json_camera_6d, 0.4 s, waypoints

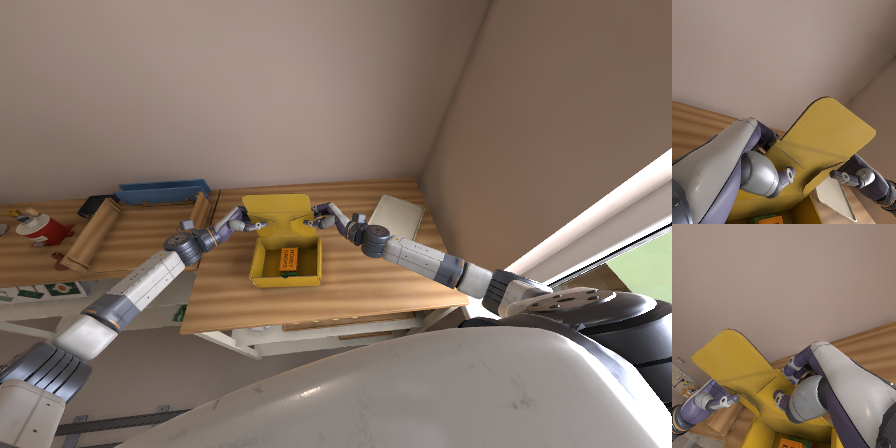R -90 -15 693, -97 18 19, -5 -85 53, 3, tips 15 38 122, 21 55 124, 4 56 124, -13 57 121, -27 56 109. L -221 -9 690, 96 10 25, 5 85 -53, 5, tips 15 -37 123, 21 -57 124, 4 -57 124, -13 -56 122, -27 -57 109. Base. Head -18 53. Camera 739, 0 -60 -80
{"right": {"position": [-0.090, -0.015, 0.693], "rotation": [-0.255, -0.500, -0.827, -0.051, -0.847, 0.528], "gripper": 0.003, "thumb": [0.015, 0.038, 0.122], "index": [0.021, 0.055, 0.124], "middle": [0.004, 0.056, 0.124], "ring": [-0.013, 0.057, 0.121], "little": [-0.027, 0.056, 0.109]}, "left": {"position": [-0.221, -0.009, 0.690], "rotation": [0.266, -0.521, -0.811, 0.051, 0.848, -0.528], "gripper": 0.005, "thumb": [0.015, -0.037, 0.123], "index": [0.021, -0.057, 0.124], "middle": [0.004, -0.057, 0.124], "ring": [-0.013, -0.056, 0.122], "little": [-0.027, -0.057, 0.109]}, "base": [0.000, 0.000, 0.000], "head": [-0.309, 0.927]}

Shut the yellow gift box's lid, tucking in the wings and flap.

{"right": {"position": [-0.090, -0.015, 0.693], "rotation": [-0.255, -0.499, -0.828, -0.052, -0.848, 0.528], "gripper": 0.000, "thumb": [0.016, 0.049, 0.118], "index": [0.020, 0.044, 0.120], "middle": [0.004, 0.052, 0.123], "ring": [-0.013, 0.056, 0.120], "little": [-0.027, 0.054, 0.109]}, "left": {"position": [-0.249, -0.011, 0.691], "rotation": [0.266, -0.521, -0.811, 0.052, 0.848, -0.528], "gripper": 0.004, "thumb": [0.015, -0.036, 0.123], "index": [0.021, -0.059, 0.124], "middle": [0.004, -0.059, 0.124], "ring": [-0.013, -0.058, 0.122], "little": [-0.027, -0.058, 0.109]}, "base": [0.000, 0.000, 0.000], "head": [-0.310, 0.927]}
